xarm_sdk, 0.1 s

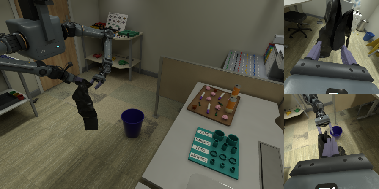R 399 -50 972, 13 81 -57, 99 -16 0, 2. L 381 79 841, 2 -95 -31, -100 -2 0, 64. Base. Camera 1275 -808 1581, -37 75 -56, 88 46 4
right.set_servo_cartesian([398.7, -49.7, 972.3, 179.9, -55.1, 80.9])
right.set_gripper_position(14)
left.set_servo_cartesian([380.9, 79.2, 840.7, 179.9, -71.9, -88.9])
left.set_gripper_position(579)
base.move(0.0, 0.0, 0.0)

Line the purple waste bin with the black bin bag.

right.set_servo_cartesian([398.5, -49.4, 972.2, 179.9, -55.1, 80.9])
right.set_gripper_position(0)
left.set_servo_cartesian([372.6, 103.0, 848.7, 179.7, -71.9, -88.8])
left.set_gripper_position(632)
base.move(0.1, -0.1, 0.0)
